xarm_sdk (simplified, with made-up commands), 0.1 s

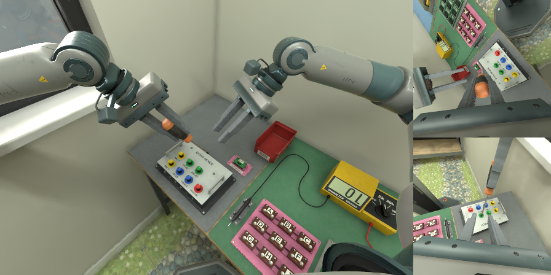R 474 -132 236, -4 59 -80, 99 12 4, 34. L 475 -17 264, 1 -54 -84, -1 84 -54, 29. Base. Head -12 49. Camera 131 -19 630, 64 -13 -75, -21 -98 0
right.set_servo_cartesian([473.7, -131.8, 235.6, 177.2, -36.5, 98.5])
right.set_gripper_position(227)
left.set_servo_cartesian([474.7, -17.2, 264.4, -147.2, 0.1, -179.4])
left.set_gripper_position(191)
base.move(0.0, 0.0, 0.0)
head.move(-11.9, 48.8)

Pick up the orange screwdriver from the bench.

right.set_servo_cartesian([474.8, -97.4, 181.3, 176.2, -18.7, 111.6])
left.set_servo_cartesian([477.2, 57.7, 268.5, -157.5, -0.3, -179.4])
left.set_gripper_position(0)
base.move(0.0, 0.1, 0.0)
head.move(-11.8, 48.7)
